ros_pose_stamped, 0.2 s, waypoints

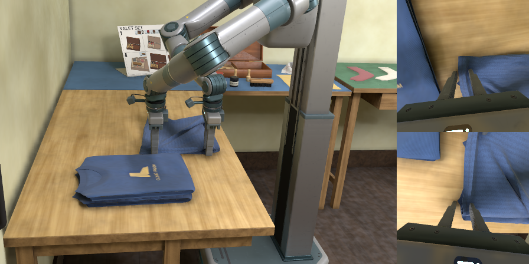R 321 164 19, 0 -12 -99, -1 -99 12, 40. L 519 163 20, 0 -14 -99, -1 -99 14, 36. Base. Camera 629 1707 710, -16 -92 -37, -99 15 5
right_pose: {position: {x: 0.3209, y: 0.1637, z: 0.0185}, orientation: {x: 0.998, y: -0.004, z: 0.001, w: 0.062}}
right_gripper: {position: 0.0400}
left_pose: {position: {x: 0.5192, y: 0.1625, z: 0.0198}, orientation: {x: 0.997, y: -0.006, z: -0.001, w: 0.072}}
left_gripper: {position: 0.0361}
base: {forward: 0.0000, left: 0.0000, turn_left: 0.000}

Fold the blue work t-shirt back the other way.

right_pose: {position: {x: 0.3207, y: 0.1684, z: 0.0187}, orientation: {x: 0.998, y: -0.004, z: 0.000, w: 0.059}}
right_gripper: {position: 0.0340}
left_pose: {position: {x: 0.5193, y: 0.1661, z: 0.0198}, orientation: {x: 0.998, y: -0.006, z: 0.001, w: 0.067}}
left_gripper: {position: 0.0321}
base: {forward: 0.0000, left: 0.0001, turn_left: 0.001}
